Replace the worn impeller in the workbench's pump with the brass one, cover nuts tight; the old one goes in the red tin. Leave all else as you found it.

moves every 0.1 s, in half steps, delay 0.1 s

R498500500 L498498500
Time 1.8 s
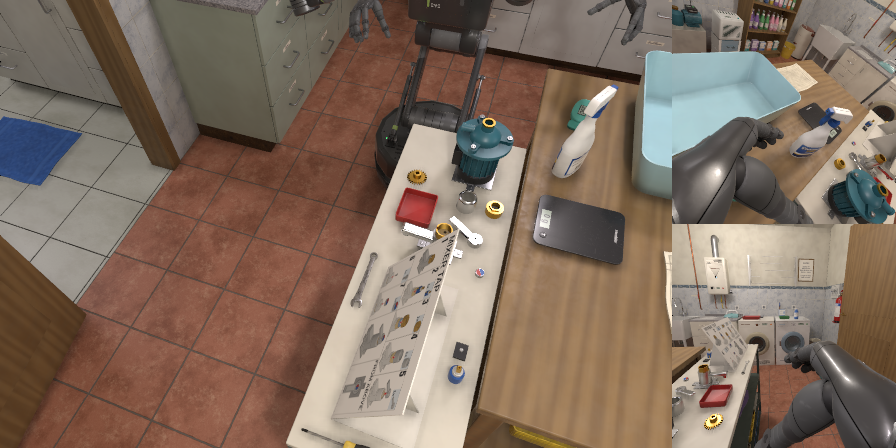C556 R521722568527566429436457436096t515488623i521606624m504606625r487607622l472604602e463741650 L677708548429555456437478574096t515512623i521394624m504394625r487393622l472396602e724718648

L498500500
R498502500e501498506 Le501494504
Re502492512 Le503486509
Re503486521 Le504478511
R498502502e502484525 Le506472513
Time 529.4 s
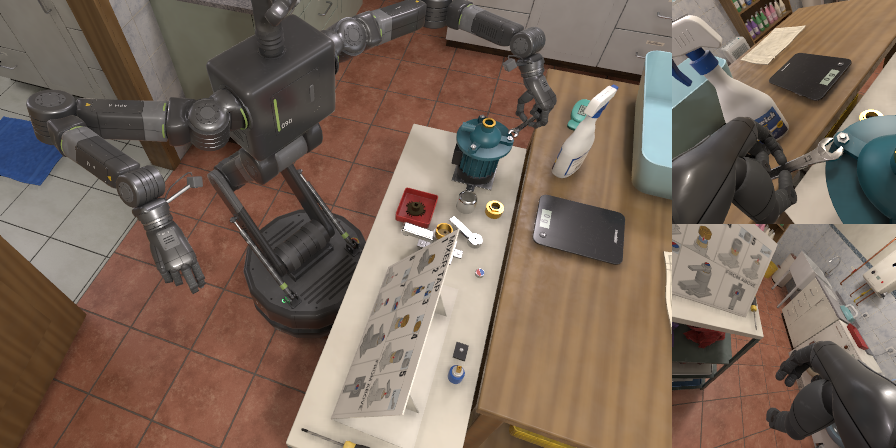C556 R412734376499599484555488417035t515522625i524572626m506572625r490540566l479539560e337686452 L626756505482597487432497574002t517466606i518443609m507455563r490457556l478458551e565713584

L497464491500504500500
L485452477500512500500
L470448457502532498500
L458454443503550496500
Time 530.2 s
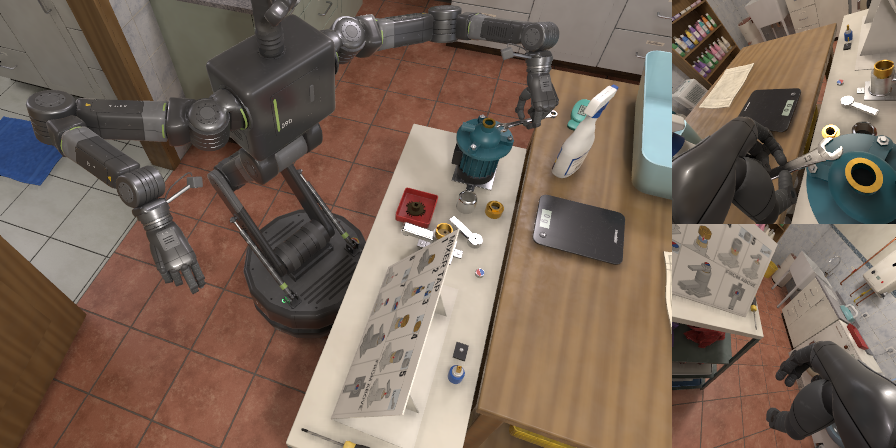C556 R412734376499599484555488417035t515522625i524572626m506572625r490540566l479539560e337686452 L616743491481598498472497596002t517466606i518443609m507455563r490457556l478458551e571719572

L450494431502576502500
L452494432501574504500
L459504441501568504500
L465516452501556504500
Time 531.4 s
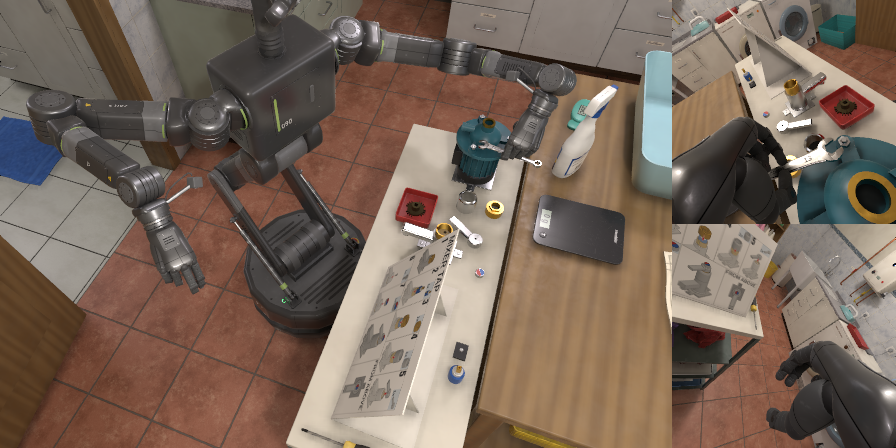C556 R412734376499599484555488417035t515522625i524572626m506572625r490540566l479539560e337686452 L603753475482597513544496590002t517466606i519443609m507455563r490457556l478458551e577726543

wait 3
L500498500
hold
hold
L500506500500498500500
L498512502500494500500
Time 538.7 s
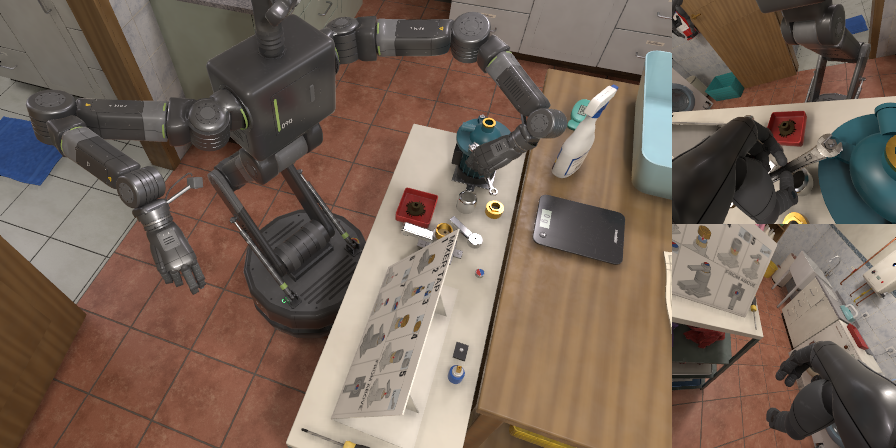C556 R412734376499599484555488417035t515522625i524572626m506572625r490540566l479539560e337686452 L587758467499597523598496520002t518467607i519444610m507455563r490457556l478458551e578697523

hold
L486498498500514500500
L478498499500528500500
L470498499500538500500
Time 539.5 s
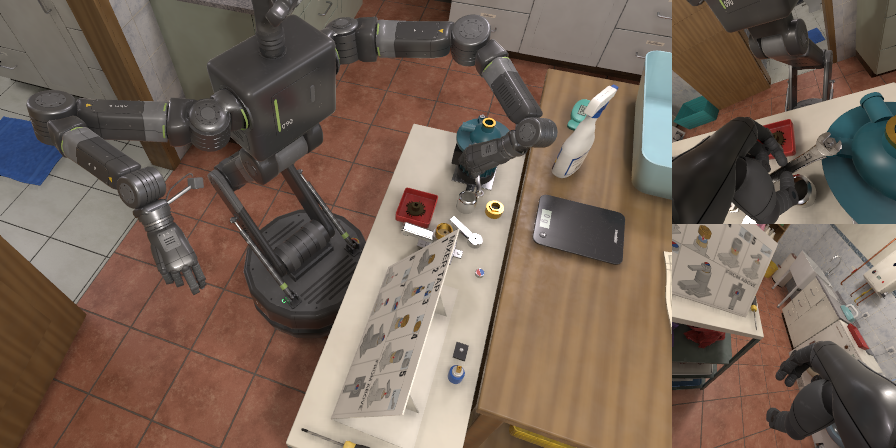C556 R412735376499599485555488417035t515522625i524572626m506572625r490540566l479539560e337686452 L583758467506597522599496490003t518467608i519445610m507455563r490457556l478458551e577696520

hold
hold
hold
hold
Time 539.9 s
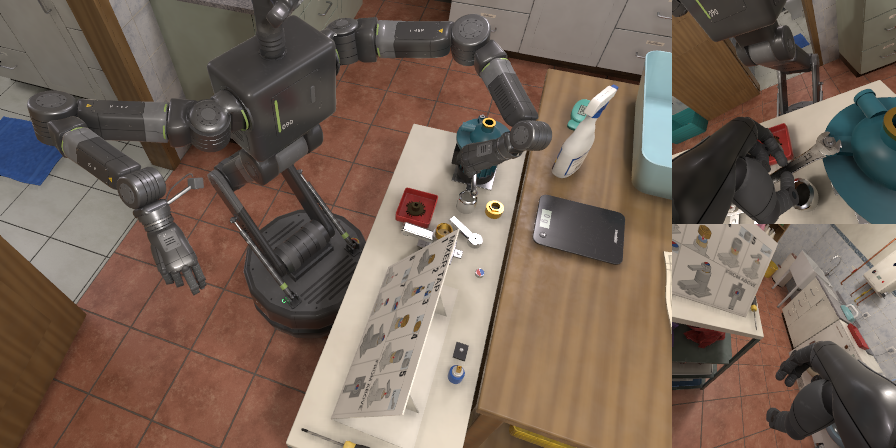C556 R412735376499599485555488417035t515522625i524572626m506572625r490540566l479539560e337686452 L582758467508597521598496482003t518468608i519445610m507455563r490457556l478458551e577695519

L496498501500492502500
L502498500500482502500
L508496499500474500500
L510496500500474500500
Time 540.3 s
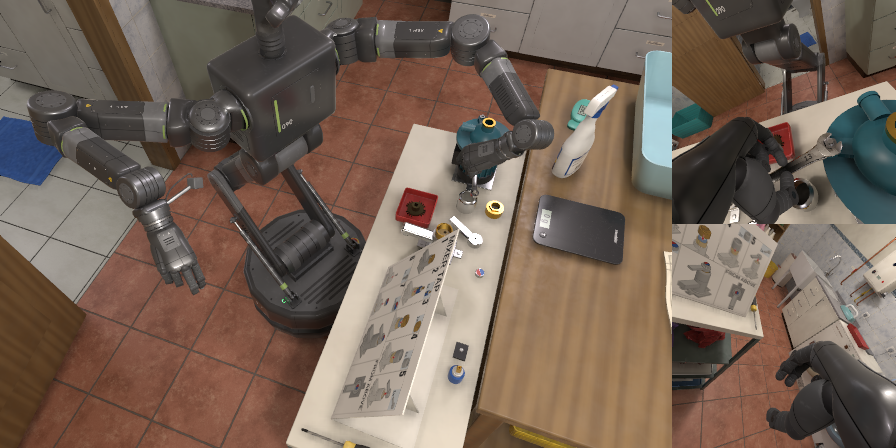C556 R412735376499599485555488417035t515522625i524572626m506572625r490540566l479539560e337686452 L582758467506597522599497489002t518467608i519444610m507455563r490457556l478458551e577696519

L508498499500482500500
hold
L503500494
L504498488
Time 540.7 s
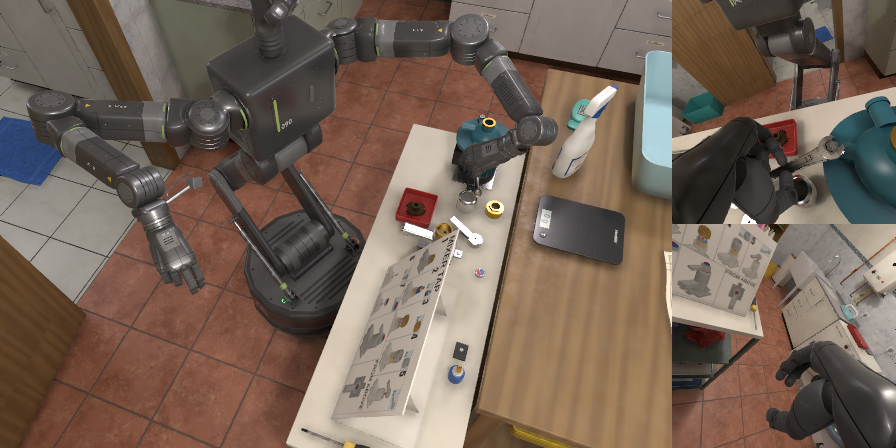C556 R412735376499599485555488417035t515522625i524572626m506572625r490540566l479539560e337686452 L583758467504597522600497499002t518466607i518444610m507455563r490457556l478458551e577696520

L505496483
L505494481
L503492480
L503488482
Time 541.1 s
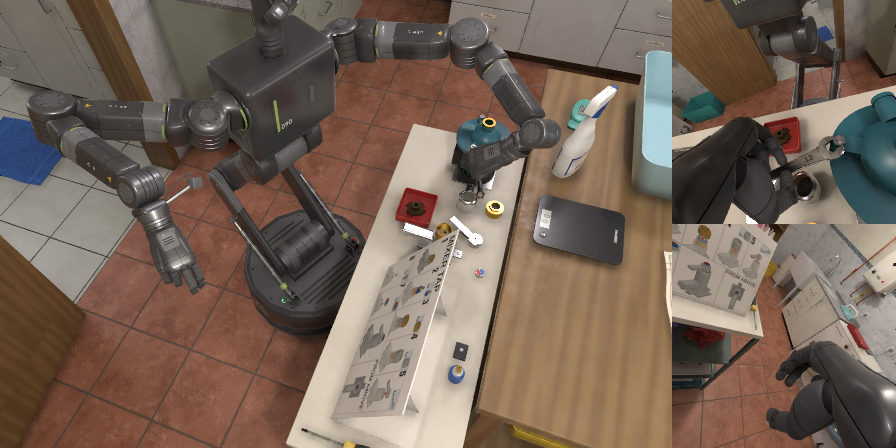C556 R412735376499599485555488417035t515522625i524572626m506572625r490540566l479539560e337686452 L584757464504597522600497499002t518466607i518443610m507455563r490457556l478458551e576697517

L504480485
L504472486500498500500
L506460489500486500500e494478497
L503450492500474500500
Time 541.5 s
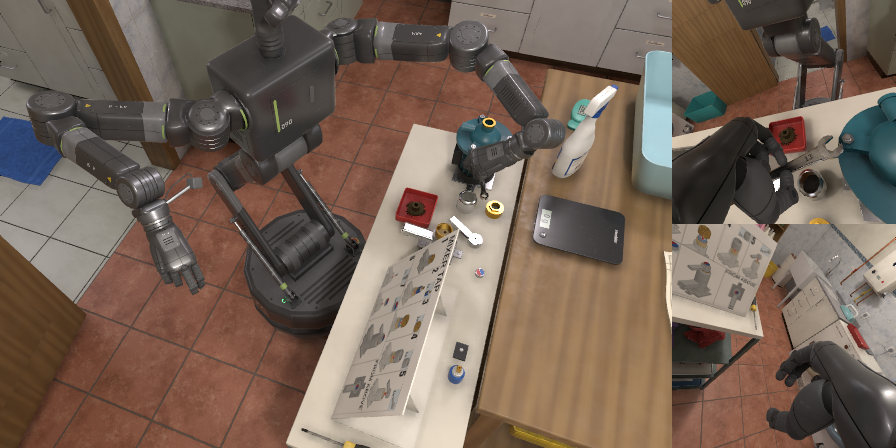C556 R412735376499599485555488417035t515522625i524572626m506572625r490540566l479539560e337686452 L584753461503597522600497500002t519466607i518443610m507455563r490457556l478458551e575696514

L505446497500468498500
L502454498500472500500
L502470498500482500500
hold
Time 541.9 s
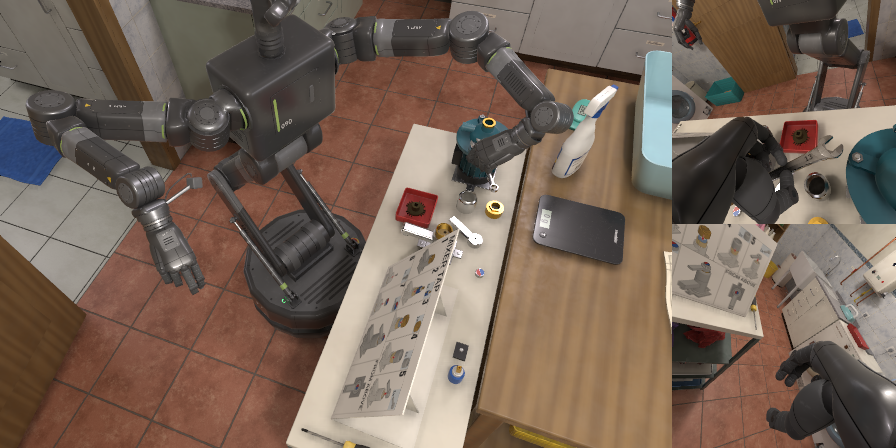C556 R412735376499599485555488417035t515522625i524572626m506572625r490540566l479539560e337686452 L585744460500597523598496518002t519466607i518443610m507455563r490457556l478458551e575692516

hold
hold
hold
L478500497493476493500
L453502491486452488500e514480587
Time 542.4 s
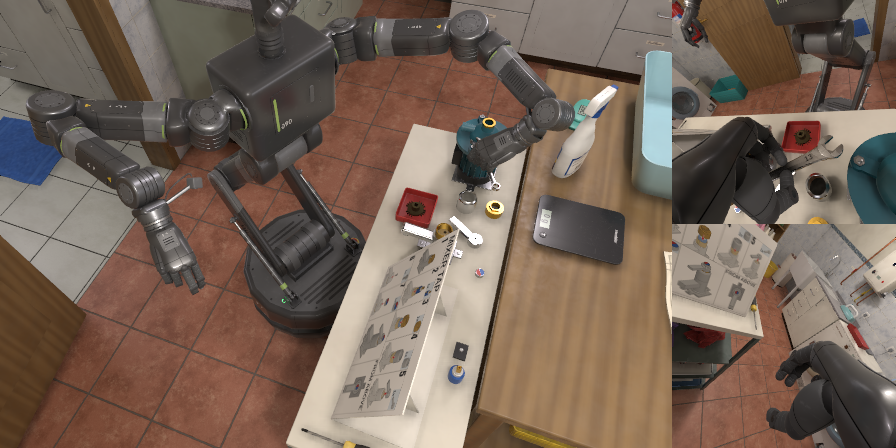C556 R412735376499599485555488417035t515522625i524572626m506572625r490540566l479539560e337686452 L585743460499597523598496520002t519466607i518443610m507455563r490457556l478458551e575691517

L429502487480432485500e514474614
L421504485478424484500e506474612
L418504483476420486500e501482609
L418504483473420490500e495482596
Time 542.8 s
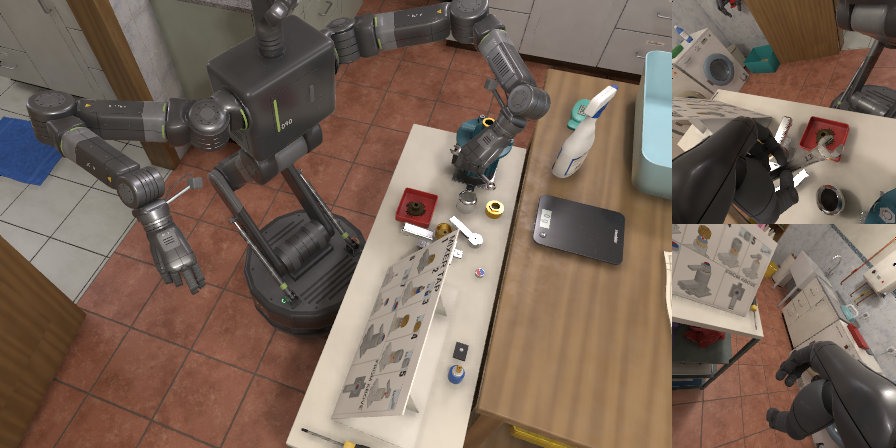C556 R412735376499599485555488417035t515522625i524572626m506572625r490540566l479539560e337686452 L574745457502599514584491554002t519466607i518443610m507455563r490457556l478458551e577687534

L422504482475424494500t500492495e490476575
L426506482474428496500e485464554
L434504483478438499500e483454530
L441506487480448501500e484458510
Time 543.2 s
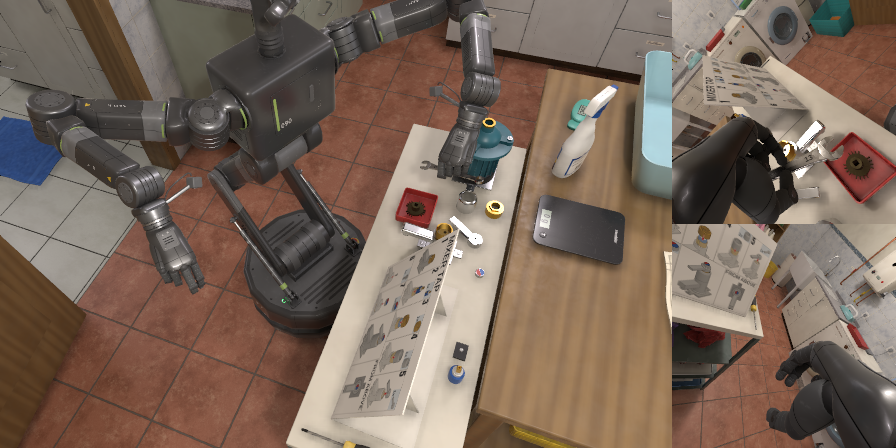C556 R411734376499599484555488417035t515522625i524572626m506572625r490540566l479539560e337686452 L560746453505600500547497588002t518466606i518443610m507455563r490457556l478458551e576682548

L450506486484454501500e491474494
L452510486486454502500e502500486
L451512480485452504500e513528472
L449514474485450506500e519550454
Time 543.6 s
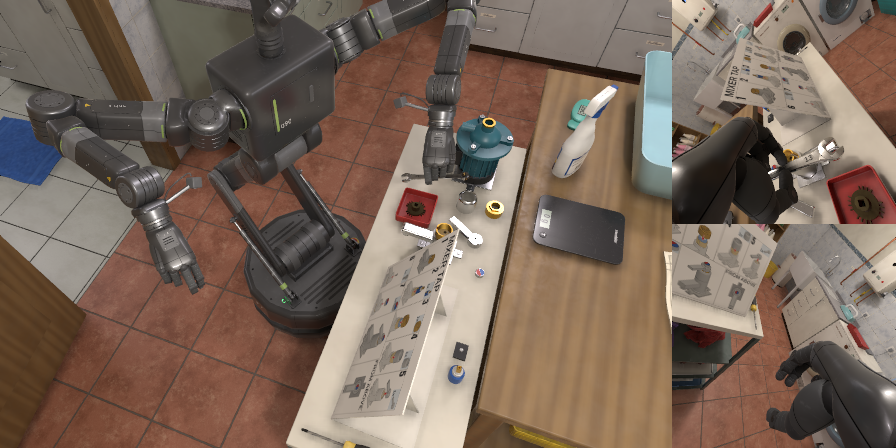C556 R411735376499599485555488417035t515522625i524572626m506572625r490540566l479539560e337686452 L549747450507599491517508598002t518466606i518443610m507455563r490457556l478458551e574677548

L448518468483446505500t500493496i501507495e523568433
L440526456483438507500e519578392
L430536442480432511500e502572348
L426546432480432513500e478566318
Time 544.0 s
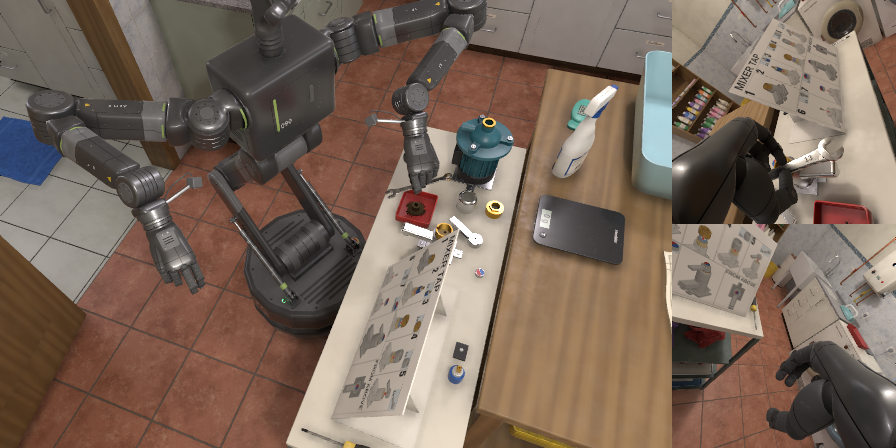C556 R411734376499599484555488417035t515522625i524572626m506572625r490540566l479539560e337686452 L539751444509598484482517597002t518466606i518443610m507455563r490457556l478458551e578688536

L429552426482436513500e453564314
L431554424486438512500e437572326
L435556427488440514500e421576346
L434556429488442514500e414578367
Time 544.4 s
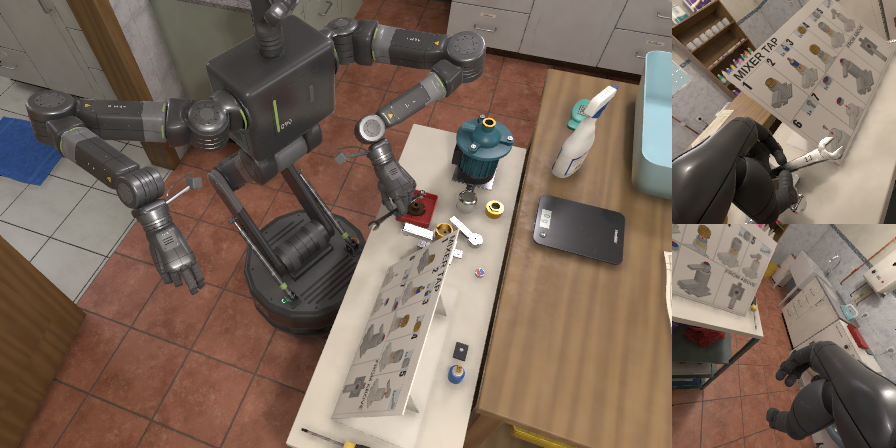C556 R411735376499599485555488417035t515522625i524572626m506572625r490540566l479539560e337686452 L525760430509597477443524578002t518466606i518443609m507455563r490457556l478458551e571701503

L436556429488444514500e403578383
L440560430492448515500e404578406
L448564431493454517500
L459570437497466518500e425584460
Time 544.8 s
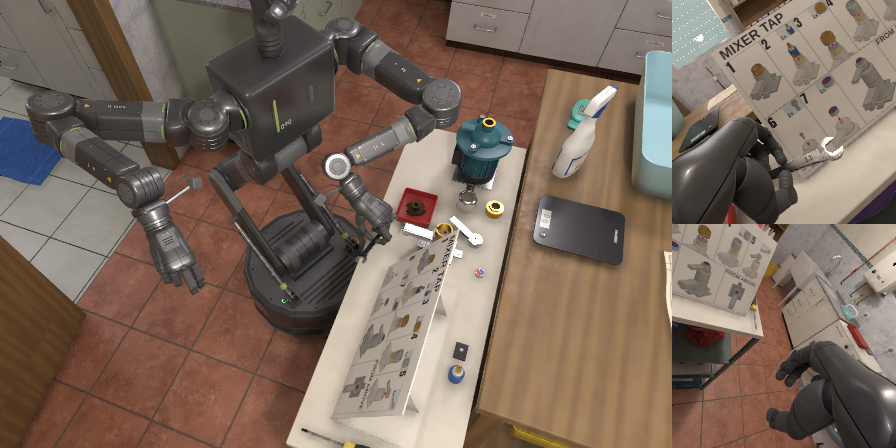C556 R411735376499599485555488417035t515522625i524572626m506572625r490540566l479539560e337686452 L513771416509596473417522551002t518466606i518443609m507455563r490457556l478458551e555716480

L473572443499478518500e440592484
L485568455501488516500e457594503
L495560465504496515500e466584513
L499540478502500511500e480556511
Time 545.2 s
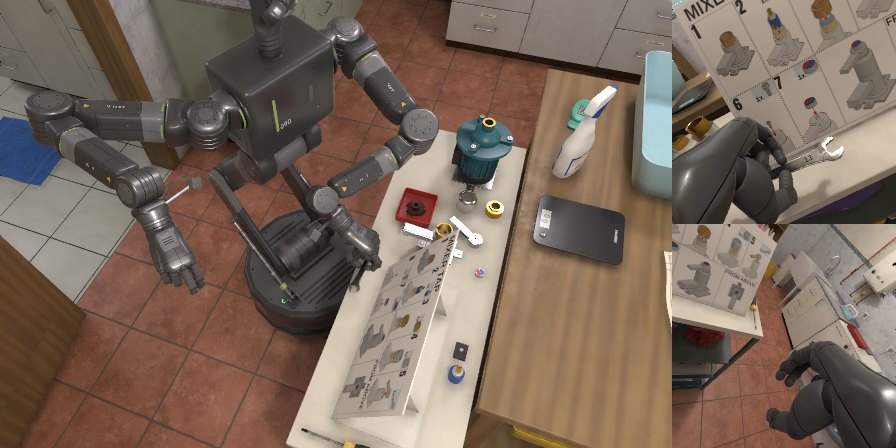C556 R411735376499599484555488417035t515522625i524572626m506572625r490540566l479539560e337686452 L506784405503596474407513534002t518466606i518443609m507455563r490457556l478458551e543732475

Le491524507
hold
hold
hold
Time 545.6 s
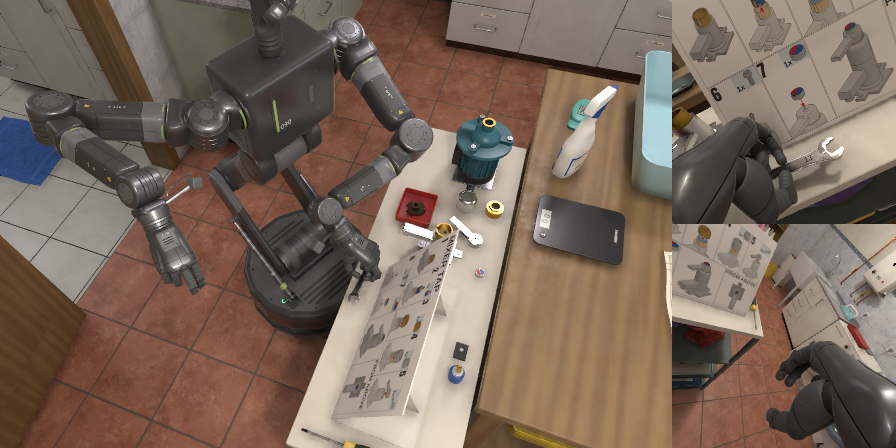C556 R411735376499599485555488417035t515522625i524572626m506572625r490540566l479539560e337686452 L506790402499597475406508534002t518466606i518443609m507455563r490457556l478458551e540739477

hold
hold
L504498501
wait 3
L504516501502498502500e491520507
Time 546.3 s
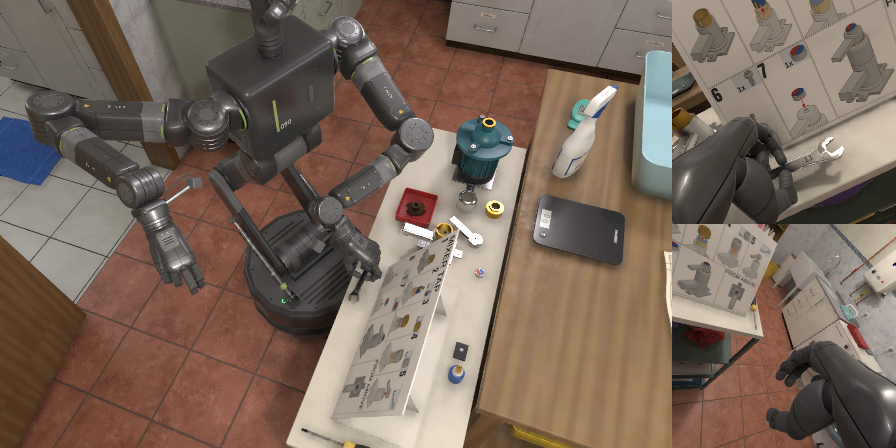C556 R411735376499599485555488417035t515522625i524572626m506572625r490540566l479539560e337686452 L506790402499597475406508534002t518466606i518443609m507455563r490457556l478458551e540739477

L506534499501496504500e486538514
L506540499501496504500e486540514
L506530499e491524507
L504514501500500502500
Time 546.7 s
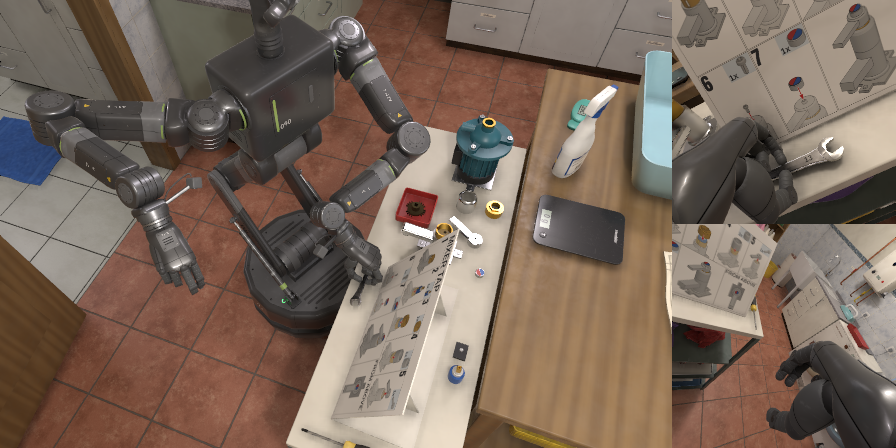C556 R411735376499599485555488417035t515522625i524572626m506572625r490540566l479539560e337686452 L506795402498597476406506533002t518466606i518443609m507455563r490457556l478458551e539744479

L502506500t500494497i502508495
hold
hold
hold
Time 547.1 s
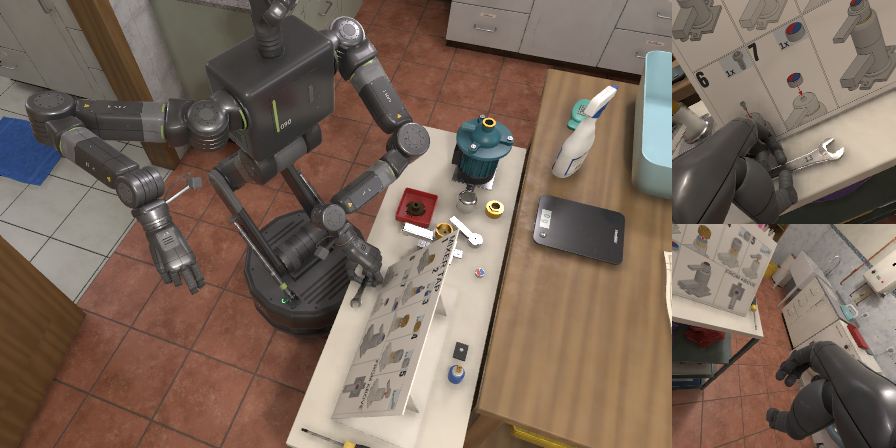C556 R411735376499599484555488417035t515522625i524572626m506572625r490540566l479539560e337686452 L507796402497597476406505533002t518466606i519443609m507455563r490457556l478458551e539746479

Lt500497499i500504498
Lt501500500i499500500
Lt500501500i500499500
Lt500502500i500498500
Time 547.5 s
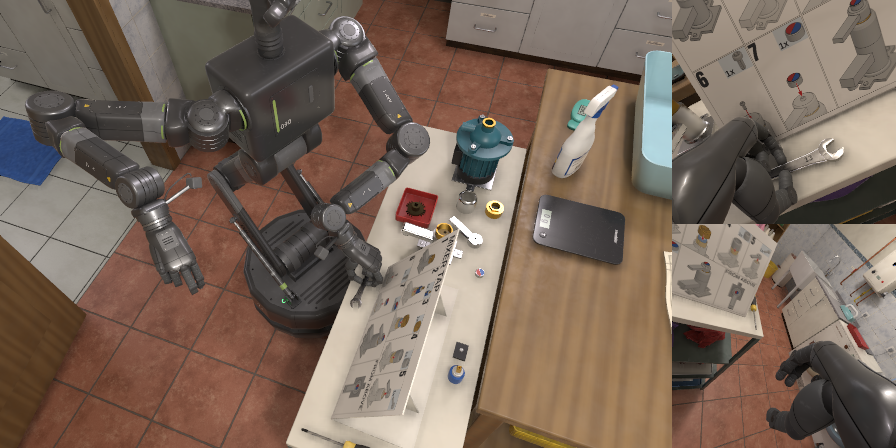C556 R411735376499599485555488417035t515522625i524572626m506572625r490540566l479539560e337686452 L507796402497597476406505533002t518466606i518442609m507455563r490457556l478458551e539746479

Lt500503500i500497500
Lt500503500i500497500
Lt499506501i499492499m500501504r500501502l500501501
Lt500504500i499494499m500502507r500503504l501503503
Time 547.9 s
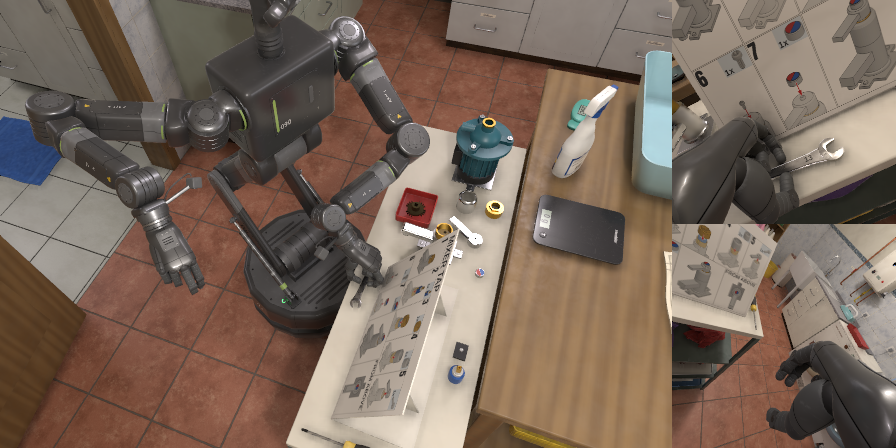C556 R411735376499599485555488417035t515522625i524572626m506572625r490540566l479539560e337686452 L507797402497597476406505533008t518470606i518439609m507455563r490457556l478458551e538746479

Lt500502500m500502507r500502506l500502505
Lm500500506l500501503
L502488502m499499504l500500502
L499466504m499499503r500500502l501500502
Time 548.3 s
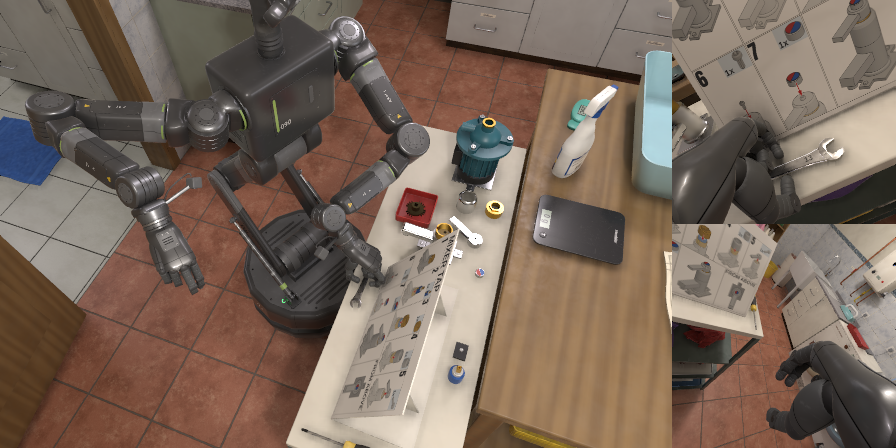C556 R411735376499599485555488417035t515522625i524572626m506572625r490540566l479539560e337686452 L507797402497597476406505533012t517473606i517434608m507457572r490460562l478461556e538746479

L498446510t499505500i499495499r500500502
L499436520498504498500t499509501i499491499m500500501r500500502l500500502
L504432539495512493500r500500502l500500502e537472510
L508426562491518491500t499504500e553468523
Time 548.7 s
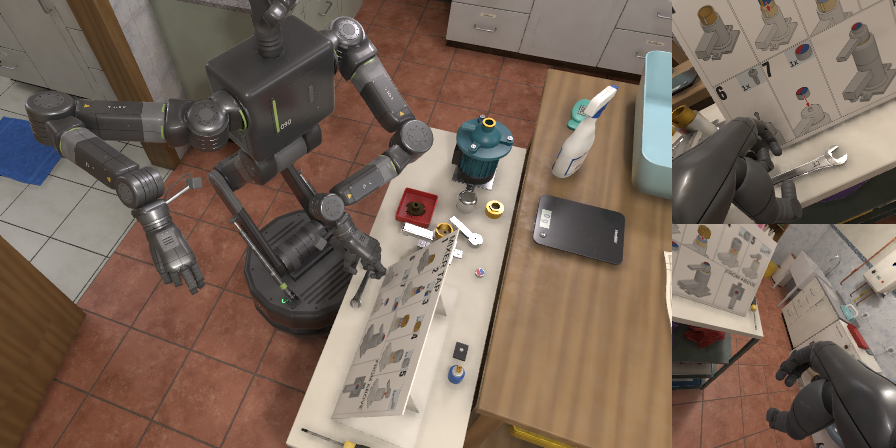C556 R411735376499599485555488417035t515522625i524572626m506572625r490540566l479539560e337686452 L506787404497597475406506534022t517479607i517427607m506457574r490460565l479461558e540743479

L512422577490522488500e562464532
L513422583490524488500e559466536
L513422583490524486500e555462533
L511422583490524486500e552460532
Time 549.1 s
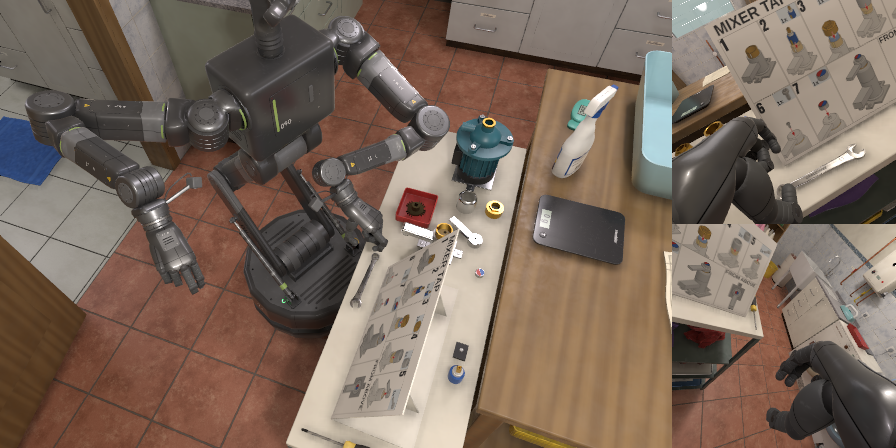C556 R411735376499599485555488417035t515522625i524572626m506572625r490540566l479539560e337686452 L508773418501595469413516546026t516481607i516424607m506457574r490460566l479461559e551737485

L510428577492522487500
L510440564494518489500
L509460546497512491500
L504480523499506496500
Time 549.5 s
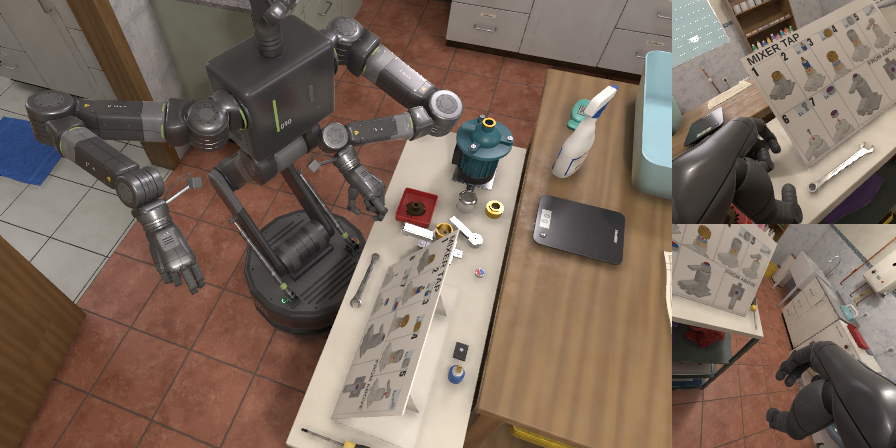C556 R411735376499599485555488417035t515522625i524572626m506572625r490540566l479539560e337686452 L509760431504593463421526556026t516481607i516424607m506457574r490460566l479461559e560730491

hold
hold
L502500498
hold
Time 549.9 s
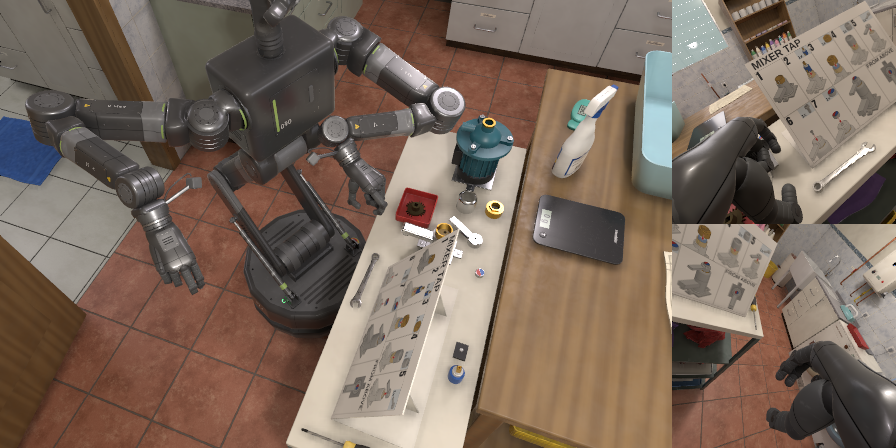C556 R411735376499599485555488417035t515522625i524572626m506572625r490540566l479539560e337686452 L509759433505593463423527557026t516481607i516424607m506457574r490460566l479461559e561729492

hold
hold
hold
hold
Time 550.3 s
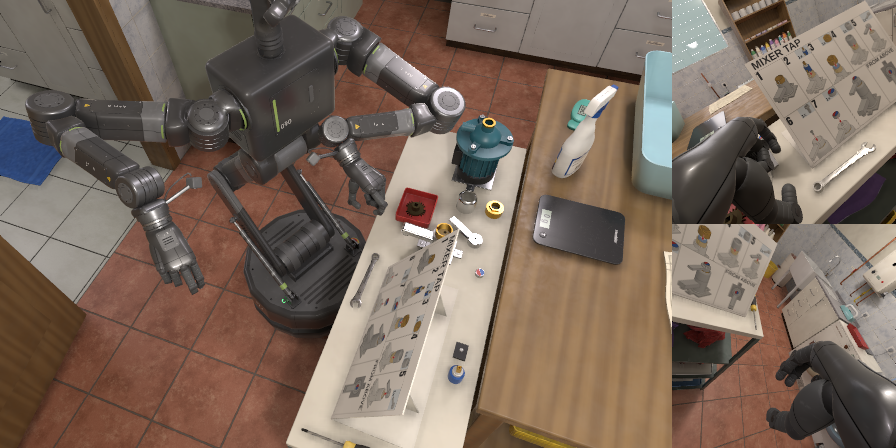C556 R411735376499599484555488417035t515522625i524572626m506572625r490540566l479539560e337686452 L509758433505593463423527557026t516481607i516424607m506457574r490460566l479461559e561729492

hold
hold
hold
hold
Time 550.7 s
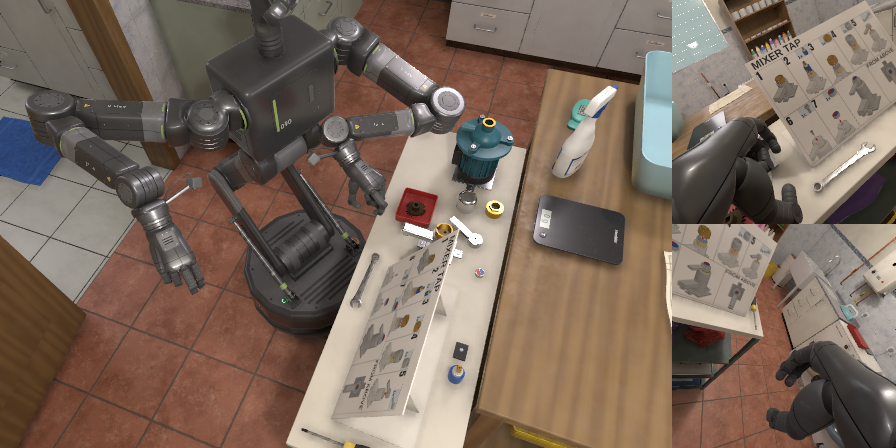C556 R411735376499599485555488417035t515522625i524572626m506572625r490540566l479539560e337686452 L509759433505593463423527557026t516481607i516424607m506457574r490460566l479461559e561729492

done
